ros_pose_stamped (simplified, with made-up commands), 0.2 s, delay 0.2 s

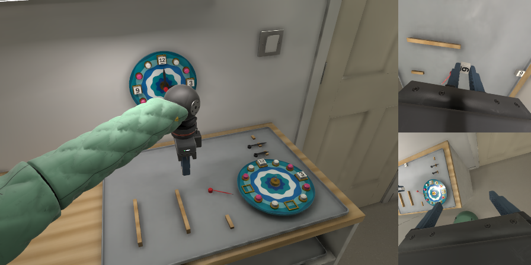R 596 -506 351, 36 10 -93, -17 -97 -17, 110. L 838 30 85, 0 1 -100, 96 -28 0, 21. Camera 329 244 583, 73 -38 -57, -47 -88 -2
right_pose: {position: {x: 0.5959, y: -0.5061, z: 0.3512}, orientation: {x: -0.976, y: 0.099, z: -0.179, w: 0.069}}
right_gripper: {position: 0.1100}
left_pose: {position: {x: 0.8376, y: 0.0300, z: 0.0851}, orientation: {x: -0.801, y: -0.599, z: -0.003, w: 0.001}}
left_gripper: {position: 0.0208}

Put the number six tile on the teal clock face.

right_pose: {position: {x: 0.5957, y: -0.5063, z: 0.3511}, orientation: {x: -0.976, y: 0.099, z: -0.180, w: 0.070}}
left_pose: {position: {x: 0.7620, y: -0.0431, z: 0.0859}, orientation: {x: -0.791, y: -0.612, z: 0.001, w: 0.002}}
left_gripper: {position: 0.0000}
